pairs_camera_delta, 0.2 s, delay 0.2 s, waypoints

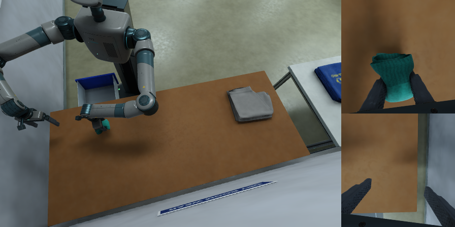R -789 71 1081, -3 38 92, -100 5 -6, 124. L -461 88 1173, -3 39 92, -34 -87 36, 43. Base. Camera 2034, 4 -39 -92

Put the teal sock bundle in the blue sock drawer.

R: position x=+0 y=-1 z=-1 grip=-1 | L: position x=+0 y=+0 z=+0 rotation rx=+0.3 ry=+0.4 rz=+0.4 grip=-1 | base forward=-9 left=-6 turn_left=+0.0
